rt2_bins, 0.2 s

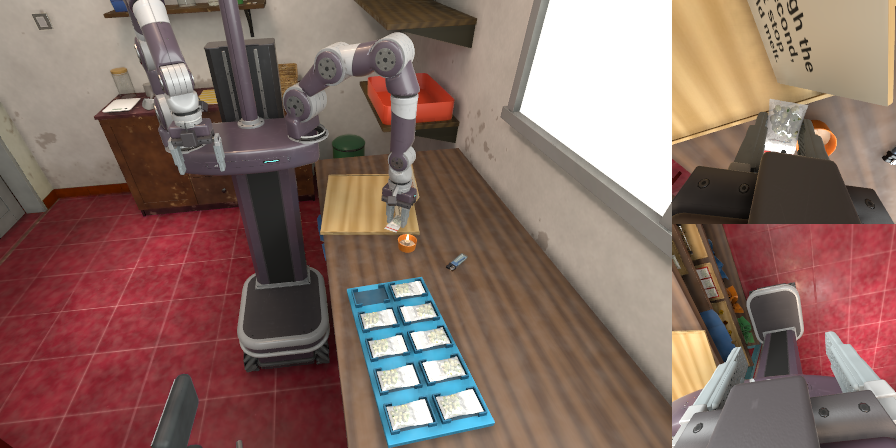R 262 -98 323, 0 0 -100, 0 -100 0, 94. L 239 449 63, 0 0 -100, 62 78 0, 38. Base. Camera 1160 189 785, -79 5 -61, 10 99 -4

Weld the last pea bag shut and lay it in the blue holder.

0 128 128 128 128 128 128 0 131 134 128 128 128 126 167 128 128 128
